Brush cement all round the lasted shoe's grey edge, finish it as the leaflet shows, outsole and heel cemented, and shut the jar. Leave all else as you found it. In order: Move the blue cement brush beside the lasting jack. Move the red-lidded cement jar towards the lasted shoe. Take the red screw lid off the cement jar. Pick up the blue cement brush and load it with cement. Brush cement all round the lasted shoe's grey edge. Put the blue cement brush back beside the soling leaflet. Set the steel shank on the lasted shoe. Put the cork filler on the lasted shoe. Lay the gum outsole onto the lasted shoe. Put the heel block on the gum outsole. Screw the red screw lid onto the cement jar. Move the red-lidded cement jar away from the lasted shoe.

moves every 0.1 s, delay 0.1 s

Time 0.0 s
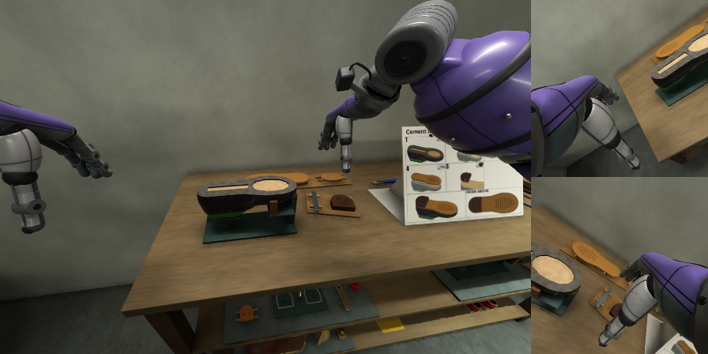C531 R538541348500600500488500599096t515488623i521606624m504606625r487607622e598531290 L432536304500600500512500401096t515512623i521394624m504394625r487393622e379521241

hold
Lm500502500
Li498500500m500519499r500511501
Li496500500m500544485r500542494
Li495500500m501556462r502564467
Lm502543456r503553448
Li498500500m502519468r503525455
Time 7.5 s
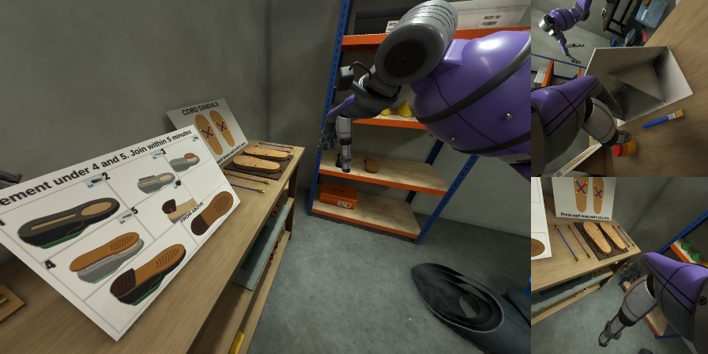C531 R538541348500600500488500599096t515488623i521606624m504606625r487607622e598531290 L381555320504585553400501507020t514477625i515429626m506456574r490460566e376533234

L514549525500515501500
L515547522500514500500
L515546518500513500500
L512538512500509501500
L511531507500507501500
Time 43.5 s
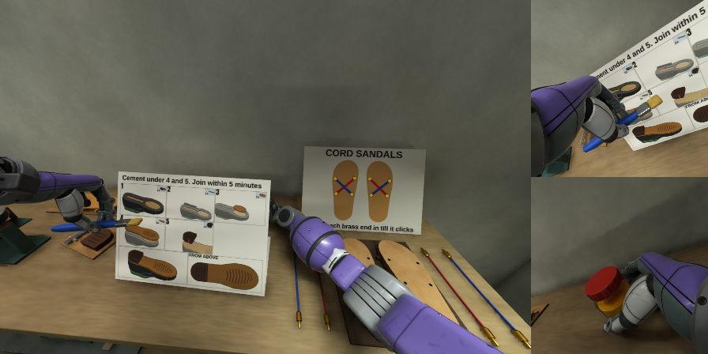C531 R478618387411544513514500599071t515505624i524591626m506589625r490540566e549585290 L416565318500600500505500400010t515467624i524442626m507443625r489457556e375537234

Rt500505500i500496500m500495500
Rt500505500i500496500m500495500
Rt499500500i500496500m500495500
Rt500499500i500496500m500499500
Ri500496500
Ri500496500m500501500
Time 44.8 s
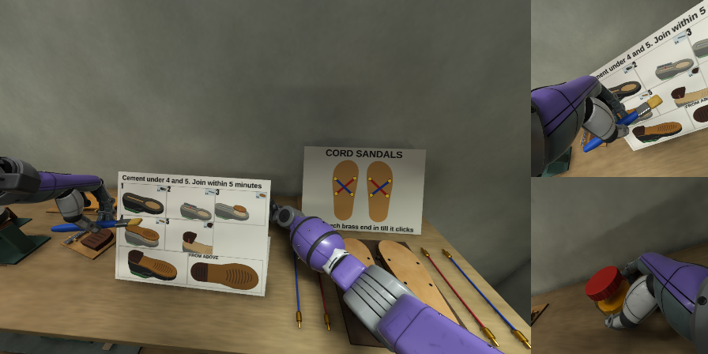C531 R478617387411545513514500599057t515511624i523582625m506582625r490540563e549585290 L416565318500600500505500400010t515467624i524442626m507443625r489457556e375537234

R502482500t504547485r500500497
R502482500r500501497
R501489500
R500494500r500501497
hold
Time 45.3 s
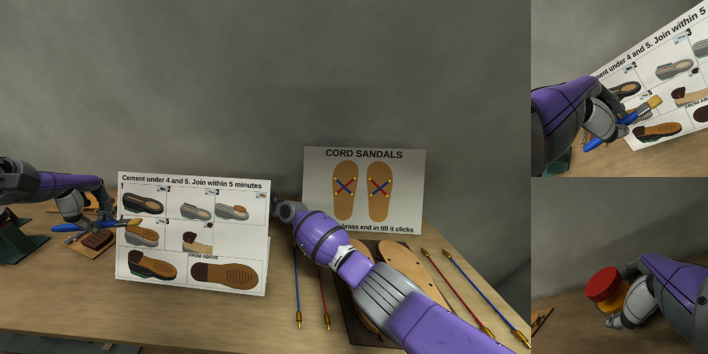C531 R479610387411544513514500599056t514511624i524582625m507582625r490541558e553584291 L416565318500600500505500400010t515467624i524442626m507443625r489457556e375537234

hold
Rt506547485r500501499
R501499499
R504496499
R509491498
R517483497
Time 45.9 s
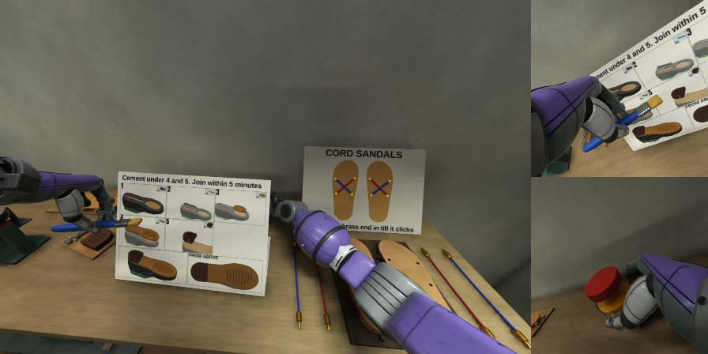C531 R480610387411544513514500599056t514511624i524582625m507582625r490543556e554585291 L416565318500600500505500400010t515467624i524442626m507443625r489457556e375537234

R524477496
R530469492
R533463488
R533461484
R532462481t507547485
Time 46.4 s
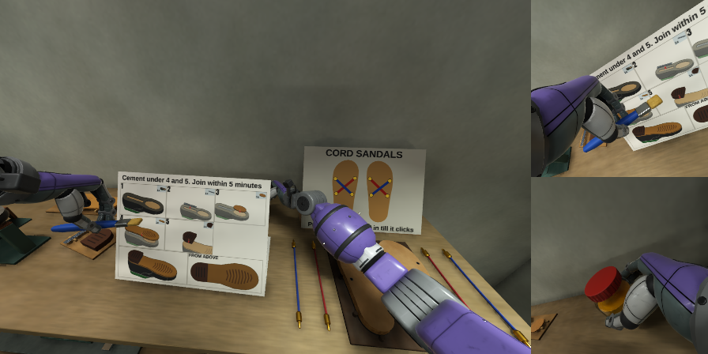C531 R493597384411545513515500599056t514511624i524582625m507582625r490543556e568585288 L416565318500600500505500400010t515467624i524442626m507443625r489457556e375537234

R533465475
R535468470
R537476465e545492474
R538483461e547490469
R541487457
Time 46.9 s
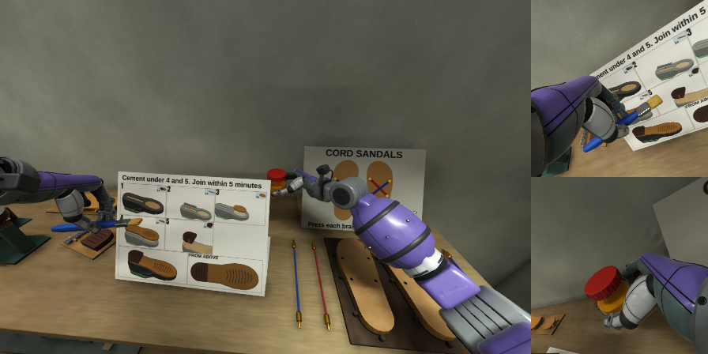C531 R510580370412545513515500599056t516510625i524582625m507582625r490543556e588582279 L416565318500600500505500400010t515467624i524442626m507443625r489457556e375537234

R542489455500499501500
R539489453
R533491454500498501500
R524493462
R516494471500498500500
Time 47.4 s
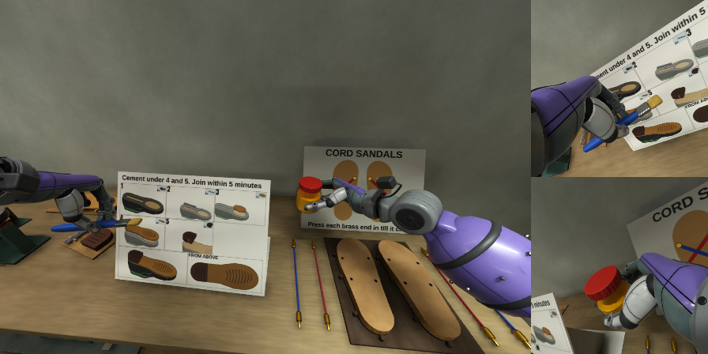C531 R531574347411544513514500599056t517510625i524582625m507582625r490543556e612572256 L416565318500600500504500400010t515467624i524442626m507443625r489457556e375537234

R513495475500498500500e522462477
R513496475
R512495474499498501500e515468476
R511495473499497501500e506496471
R513495472t503548485m499476494
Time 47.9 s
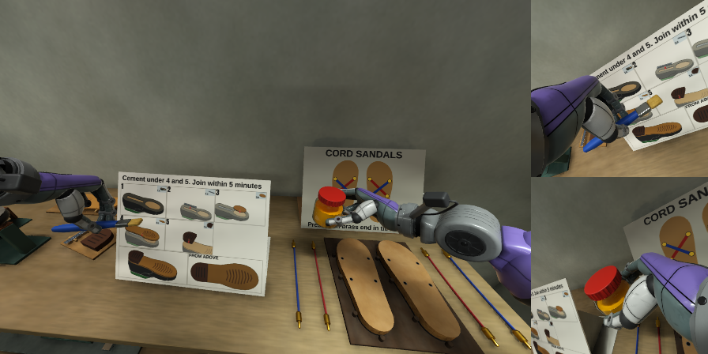C531 R538572333411544511512500599056t517510625i524582625m507582625r490543556e623555243 L416565318500600500505500400010t515467624i524442626m507443625r489457556e375537234

R513496475
R511496480500499500500
R506497488
R503499496500499500500
hold
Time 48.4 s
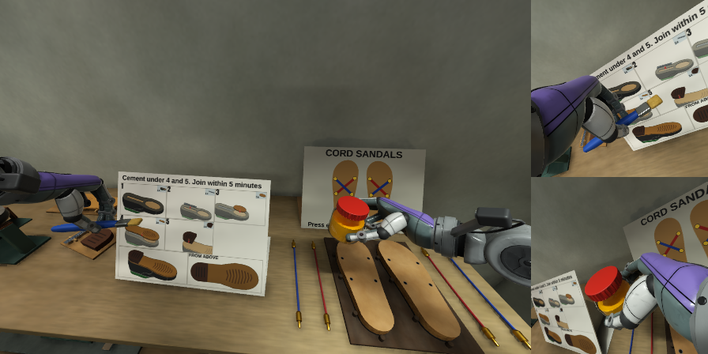C531 R543570322410543509510500600056t515510625i524582625m507582625r490543556e621563229 L416565318500600500505500400010t515467624i524442626m507443625r489457556e375537234

hold
hold
B500501500
B500503500
B500505499
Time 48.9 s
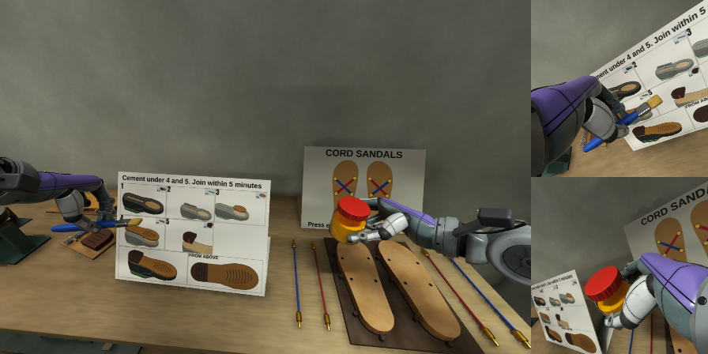C531 R544570321410543508509500600056t515510625i524582625m507582625r490543556e621563229 L416565318500600500505500400010t515467624i524442626m507443625r489457556e375537234

B499507498
B499510498
B499512498
B499515497
B499516497
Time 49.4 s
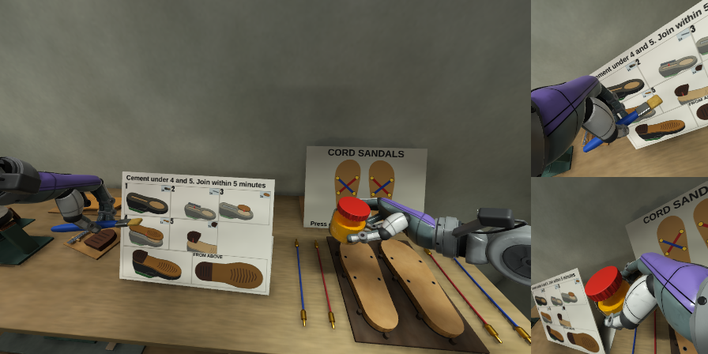C531 R544570322410543508509500600056t515510625i524582625m507582625r490543556e620563229 L416565318500600500505500400010t515467624i524442626m507443625r489457556e375537234

B499519497
R500500499 B498521496
B498523495
B498525495
B498527496
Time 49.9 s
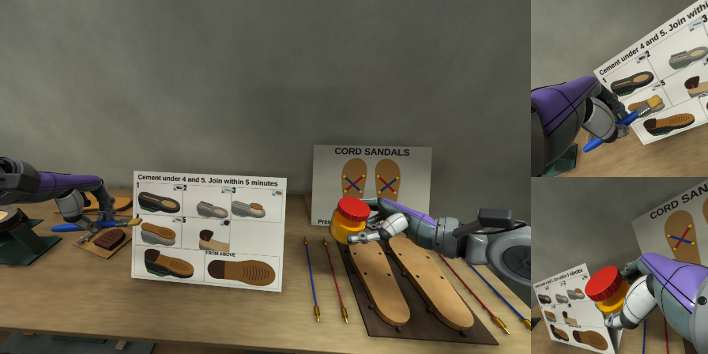C531 R544570321410543508509500600056t515510625i524582625m507582625r490543556e621564228 L416565318500600500505500400010t515467624i524442626m507443625r489457556e375537234

B498529495
B498530494
R500499500 B498532494
B498533494
B498534494
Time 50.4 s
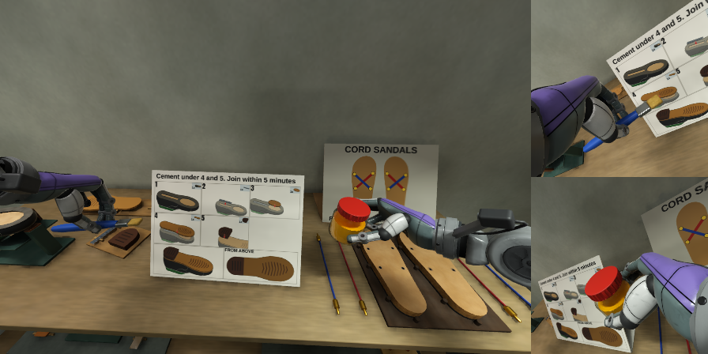C531 R544570321410543508509500600056t515510625i524582625m507582625r490543556e621564228 L416565318500600500505500400010t515467624i524442626m507443625r489457556e375537234

B497535493
B497537493
B497538493
B497540493
B497540492
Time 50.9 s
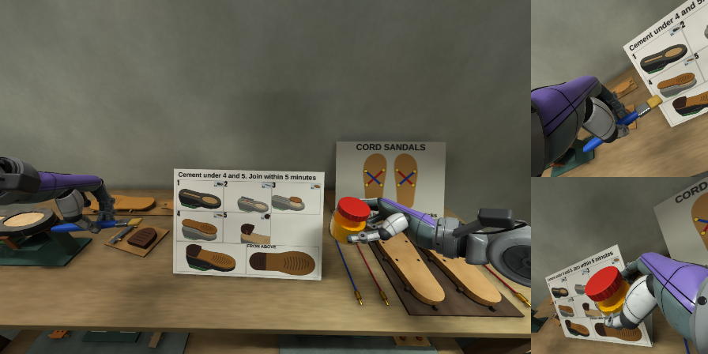C531 R543570321410543508509500600056t515510625i524582625m507582625r490543556e620563229 L416565318500600500505500400010t515467624i524442626m507443625r489457556e375537234

B498541492
B498542492
B497542493
B497542492
B497542492
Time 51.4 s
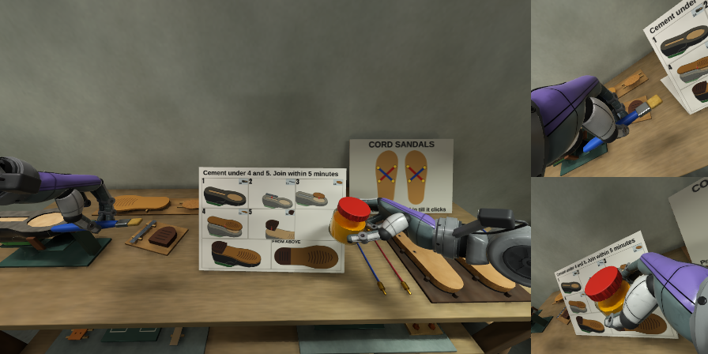C531 R544570321410543508509500600056t515510625i524582625m507582625r490543556e621563228 L416565318500600500505500400010t515467624i524442626m507443625r489457556e375537233

B497542492
B497542492
Li498510496m499509496 B497541492
B497541493
B497540493
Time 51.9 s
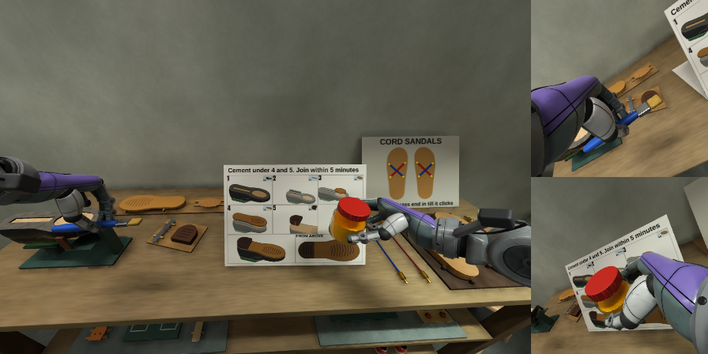C531 R544570321410543508509500600056t515510625i524582625m507582625r490543556e621563228 L416565318500600500505500400010t515467624i525442626m507443625r489457556e375537234

B497540493
B497539492
B498537493
B498537493
B498536493
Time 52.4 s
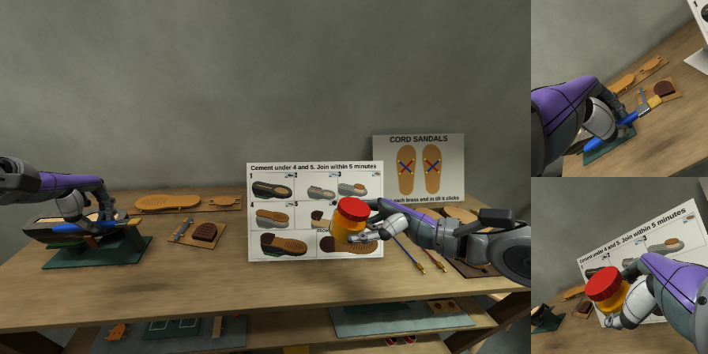C531 R544570321410543508509500600056t515510625i524582625m507582625r490543556e621563229 L416565318500600500505500400009t515467624i525443625m506443625r489457556e376537234

B497535493
B497533494
B498531495
B498530495
B498528495
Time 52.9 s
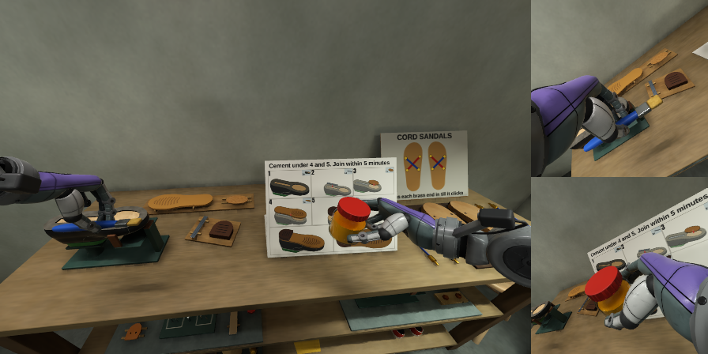C531 R544570321410543508509500600056t515510625i524582625m507582625r490543556e621564229 L416565318500600500505500400009t515467624i525443625m506443625r489457556e375537234

B498526495
B498523495
B499522496
B499520496
B499518497
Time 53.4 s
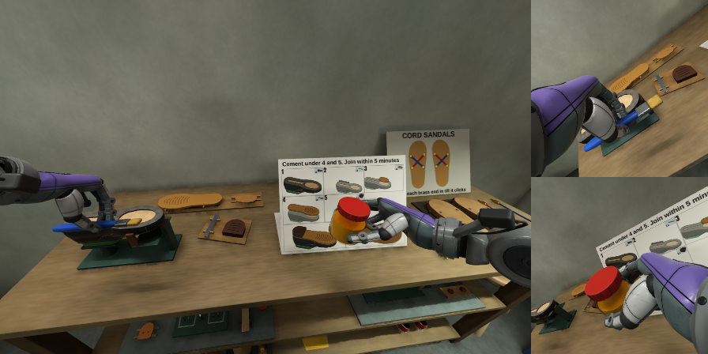C531 R543570321410543508509500600056t515510625i524582625m507582625r490543556e620563228 L416565318500600500505500400009t515467624i525443625m506443625r489457556e375537234

B498516497
B499514498
B499511498
B500508498
B500506499
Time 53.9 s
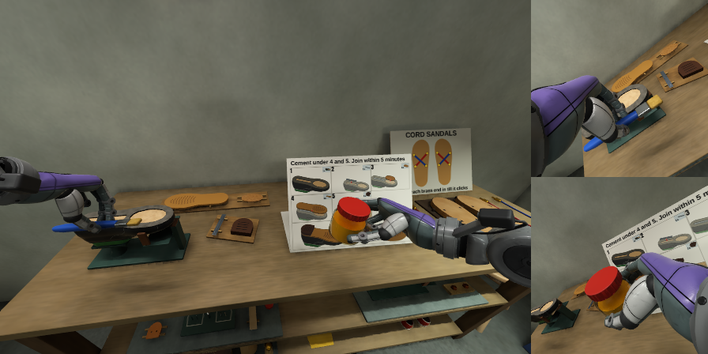C531 R544570321410543508509500600056t515510625i524582625m507582625r490543556e621563229 L416565318500600500505500400009t515467624i525443625m506443625r489457556e376537234

B500504499
hold
hold
hold
R494503501 L499506499
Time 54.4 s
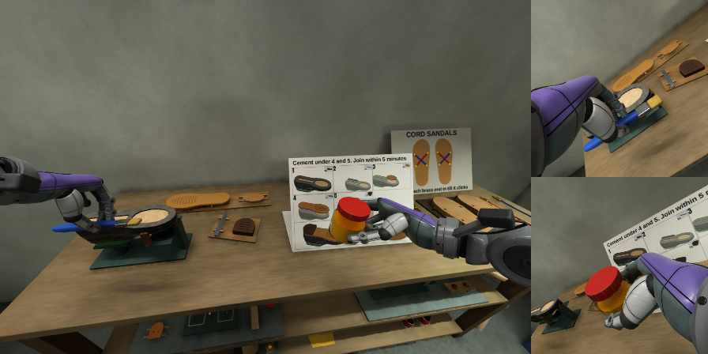C531 R544570321410543508509500600056t515510625i524582625m507582625r490543556e621563228 L416565318500600500505500400009t515467624i525443625m506443625r489457556e376537234

R484508501 L498513496500499501500
R470515503500501500500 L496525493500498501500
R461521504e493514526 L495534491500497501500
R453525505500502500500e476547526 L493542490500496502500
R445528506e458570524 L493546489500496502500
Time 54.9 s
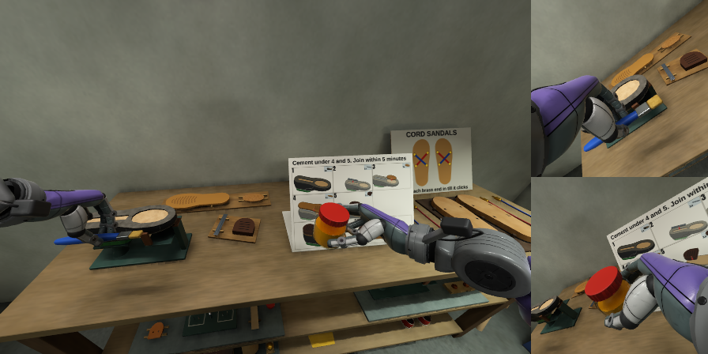C531 R533576323410544509510500600056t515510625i524582625m507582625r490543556e621563236 L415574316499600500507500400009t515467624i525443625m506443625r489457556e375538229

R442528506500502500500e447571521 L494545491500497501500
R441531506 L496544493500498501500
R445531505 L498541497
R450532505500501500500t506548485m499476493 L499539499
R457536504 L499538501
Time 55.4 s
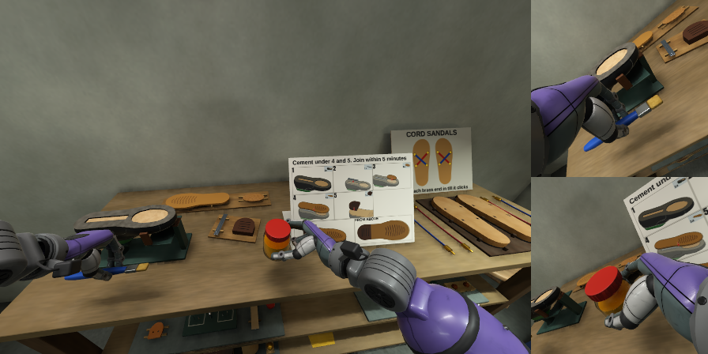C531 R504591326411543511512500599056t515511625i524582625m507582625r490543556e595595245 L412598312496600500512500401009t515467624i525443625m506443625r489457556e375541225

R463540503500501499500 L500536501
R473538502 L500531501
R482533502 L500527501
R489527501 L500522500
R494520500 L500516500
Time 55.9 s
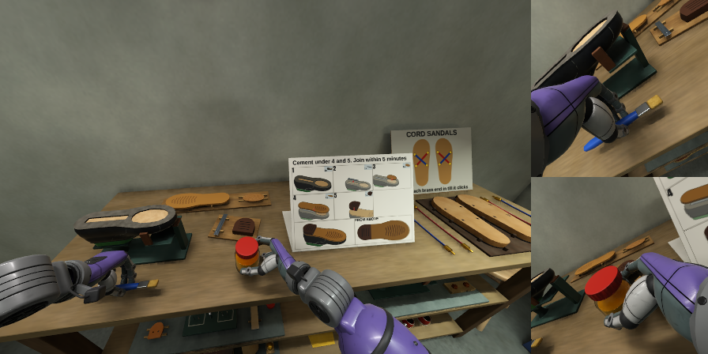C531 R487610328411544512513500599056t516510625i524582625m506582625r490543556e577606243 L412615312496600500512500401009t515467624i525443625m506443625r489457556e376546228

R498513500 L500511500
R500509500 L500508500
R501505500 L500505500
R500503500
R500501500 L500501500
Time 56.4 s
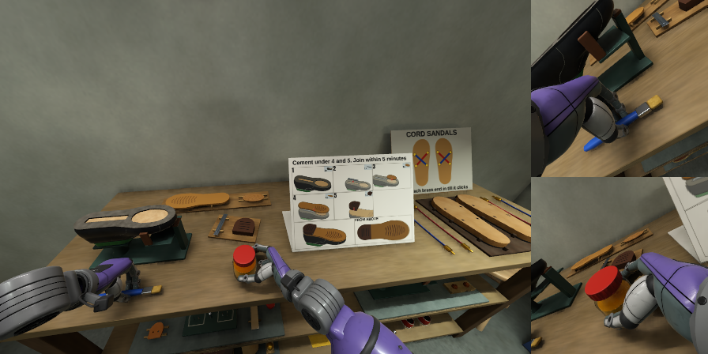C531 R485617328411544512513500599056t516510625i524582625m506582625r490543556e575607242 L412621313496600500512500401009t515467624i525443625m506443625r489457556e376549229

hold
hold
hold
L500500500
Rt504547485 L500502500500499500500
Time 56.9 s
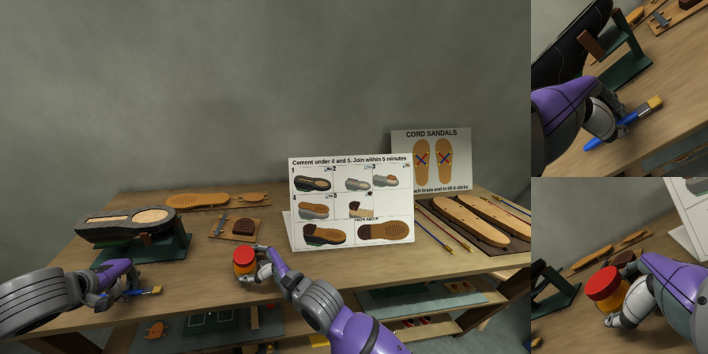C531 R485618328411544512513500599056t516510625i524582625m506582625r490543556e574607242 L412622313496600500512500401009t515467624i525443625m506443625r489457556e376549229

L500504500
L500500500500500500500
hold
hold
hold
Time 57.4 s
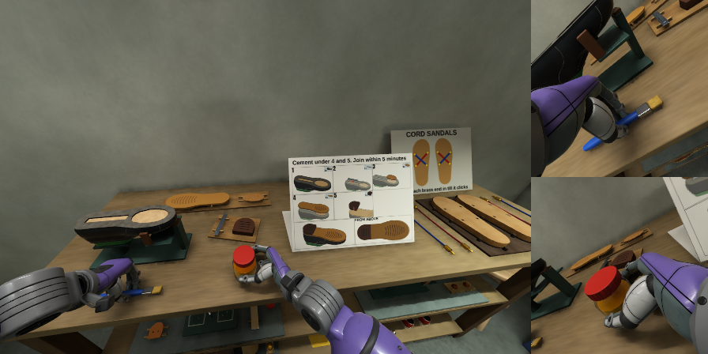C531 R485618328411544512513500599056t516510625i524582625m506582625r490543556e574607242 L412622313496600500512500401009t515467624i525443625m506443625r489457556e376549229

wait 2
Lt503483494i498508497m499508496
Lt501492498i499504499m500504499
Lt500501500i500499500m501500500
Lt500501500m500499500
Lt500501500i500498500m500498500
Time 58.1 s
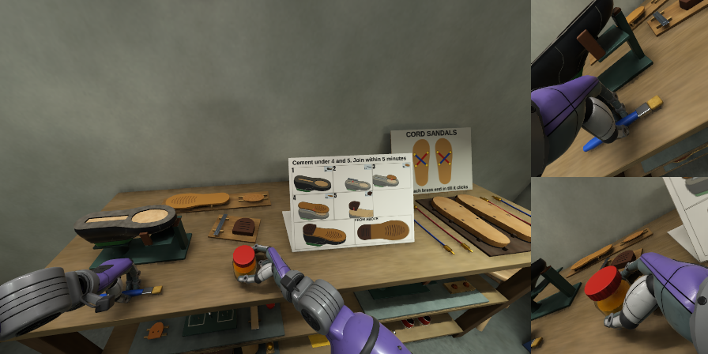C531 R485618328411544512513500599056t516510625i524582625m506582625r490543556e574607242 L412622313496600500512501401011t515468624i525443626m506442626r489457556e376549229

Lt500502500i500498500m499497500
Rt503548485i499475496 Lt500504500i500496500m500496500
Lt500510500i501488500m500490500r500502504
Lt500511500i499489500m500491500r500501505
Lt500510500i500491500r500501505
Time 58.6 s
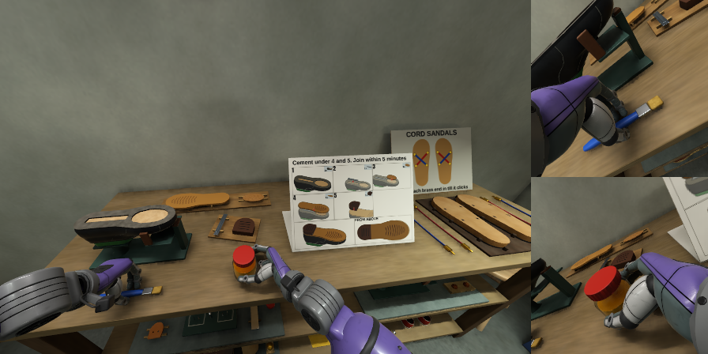C531 R485618328411544512513500599056t516510625i525582625m507582625r490543556e574607242 L412622313496600500512500401026t515475624i525434625m506434626r489458558e376549229

Lt500503500i498496500r501501505
Lt500497500r501501504
Lr500501504
hold
Lt500498500
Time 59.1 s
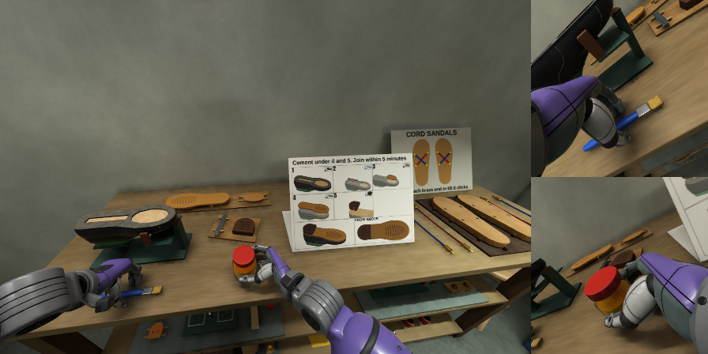C531 R485618328411544512513500599056t515510625i525582625m507582625r490543556e574607242 L412622313496600500512501401034t515478624i523428625m506430626r490459565e376549229

hold
Li500501500
hold
L500497500
L500492500t500499500i501501500
L504484499499502501500
L510478498497504501500t500501500i500499500m500499500
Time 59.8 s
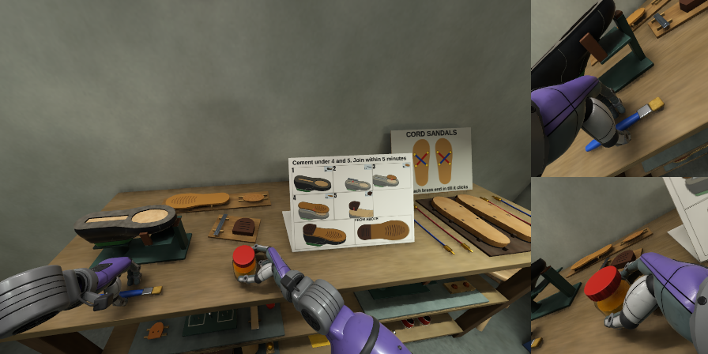C531 R485618328411544512513500599056t515510625i525582625m507582625r490543556e574607242 L412620313496600500512500401032t515477624i524429625m506430626r490459566e376549229

L524476494493512503500t500507500i500494500m500493500
L540476490488521504500t500512500i500488500m500487500
L553479491486529504500t500516500i500484500m500483500
L557482495485534504500t500518500i500482500m500482500
L556482503486538502500t500514500e518509551
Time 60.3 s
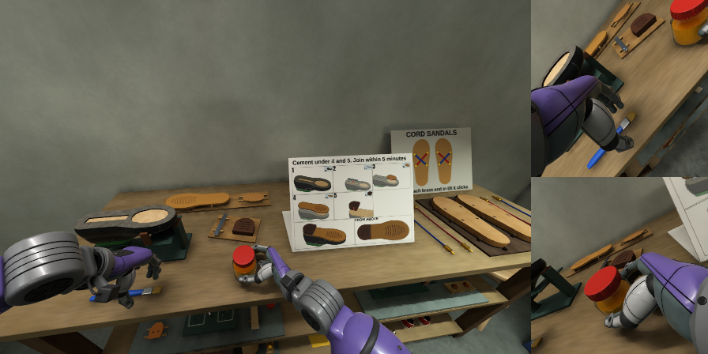C531 R485618328411544512513500599056t515510625i525582625m507582625r490543556e574607242 L430608309488598486479484404059t515490625i524416626m506415626r490459566e377549235

L551480512487540499500e522504554
L547478520490541497500
L545477525493542495500i500499500
L542478525496542493500
L540481522497541491500
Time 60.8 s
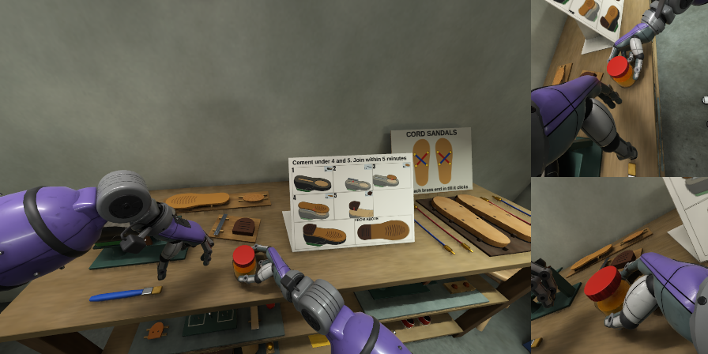C531 R485617328411544512513500599056t515510625i525582625m507582625r490543556e574607242 L454597317477596482421471446080t515501625i524406626m506406626r490459566e389552262

L541486520499541489500
L541493517501540488500
L540501512503539487500
L539506510504538486500
L533511507503531488500
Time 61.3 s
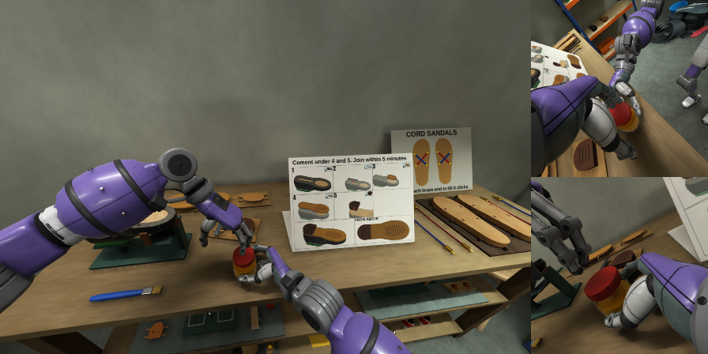C531 R485617328411544512513500599056t515510625i525582625m507582625r490543556e574607242 L476593326489599495401490514080t515501625i524406626m506406626r490459566e408555280

L523513505503521491500e522507511
L512512503502511495500
L504509501501504498500
L500506500
hold
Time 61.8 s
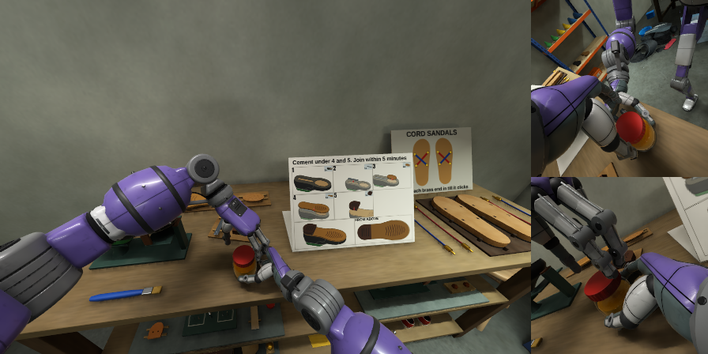C531 R485617328411544512513500599056t515510625i525582625m507582625r490543556e574607242 L485598328500600500409500540080t515501625i524406626m506406626r490459566e418558286

hold
hold
L500502500t500497500i500503500m500503500
L500504500t500495500i500502500m500502499
Rt505548485i497475495m499476494 L500507500t501480501i499510501m500509499r500500498
L500509500t500498500i500502500m500502500r501500500
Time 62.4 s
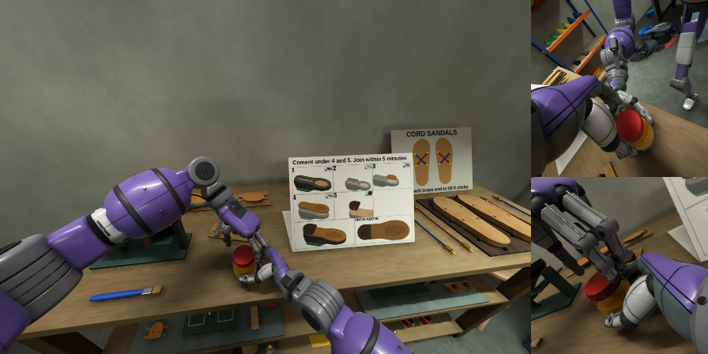C531 R485617328411544512513500599056t515510625i525582625m507582625r490543556e574607242 L485600328500600500408500540074t515497625i524408626m506408625r490459566e418559285

L499510500t501486500i500508500m500508500r500500499
L499510500t500504499i500499499m500502500r500500501
L500508500t500500499i500503499m500505500
L500505500t499504499i500504500m500505500
L500502500
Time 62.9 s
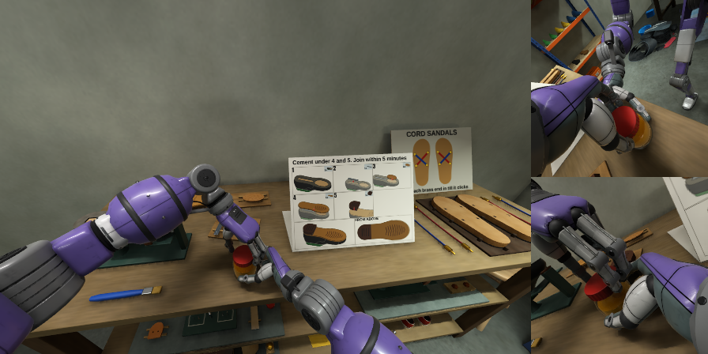C531 R485617328411544512513500599056t516510625i524582625m507582626r490543556e574607242 L485604328500600500408500540060t515490624i523414625m506416625r490459566e418561285

Lt500501500i500506500m500505500
Li500505500m500499500
Lt500494500i500502500m500502500
Lt501479498i499508499m500508498r500500498
Lt503464492i499516497m500517495r500500497
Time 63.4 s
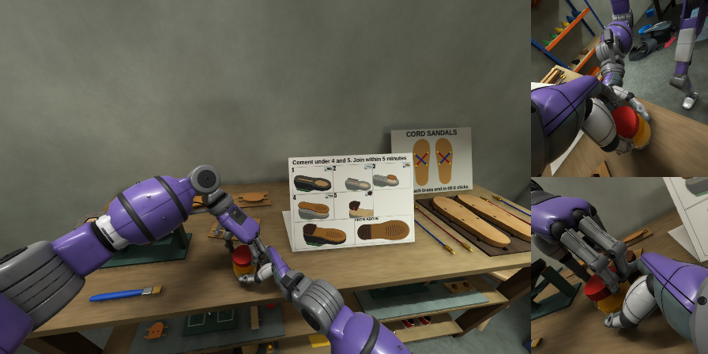C531 R485617328411544512513500599056t516510625i524582625m507582626r490543556e574607242 L485604328500600500408500540055t515488624i524419626m506419625r490459566e418562285

Lt504456486i498523496m500522493
Lr500500497
Lt504455484i498526494m499525492r500500497
Lt504456484
L500499500501499500500r500499497
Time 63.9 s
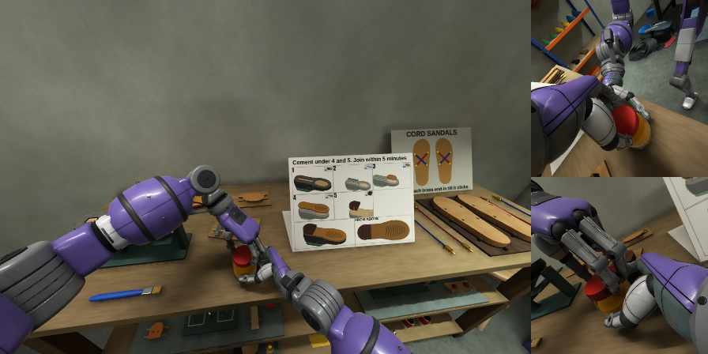C531 R485617328411544512513500599056t516510625i524582625m507582626r490543556e574607242 L485605328500600500408500540049t515484624i524420625m506421625r490459561e418562284

L500499500501496500500
L500499500500491500500
L500500500500485500500m500524493r500499497
L500500500500480500500
L500499501500474500500t509455484
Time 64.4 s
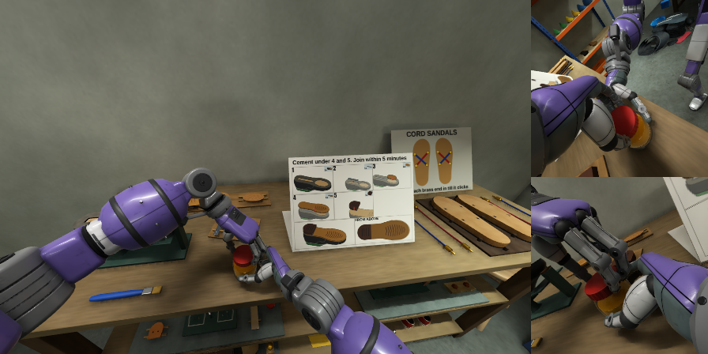C531 R485617328411544512513500599056t516511625i524582625m507582626r490543556e575607242 L485605328500600500403500525049t510484624i525421625m506420625r490458557e416563283

L500499501500469500500e480500486
L499500502501463500500t517455484i495523495m498527491r500499500
Rt505545485i497472494m499473491 L499499502501457500500t522455484
L498499503501453500500t527456484
L498499503501451500500t528455484m496528491
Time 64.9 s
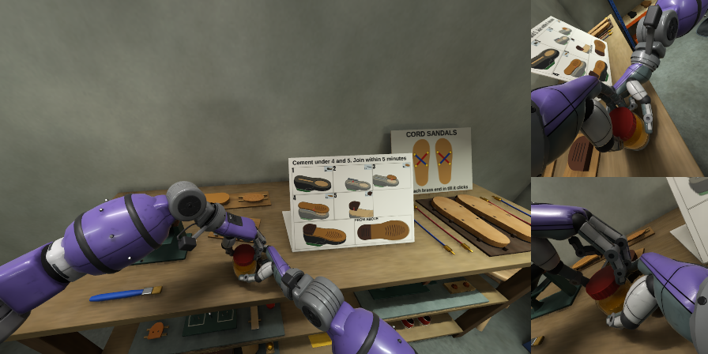C531 R485617328411544510511500599056t513513624i525584626m507585627r490543556e576607244 L485605327500600500406499467047t501483623i527423625m509419625r490457556e406564276

L499500501500449500500
Rt506547485i498474495m498475493 L500500499500451500500t506454483i497526494m499522493
L501500499500452500500t499454483m501520493
L502500499500452500500t496454483m501519493
L502500500500451500500
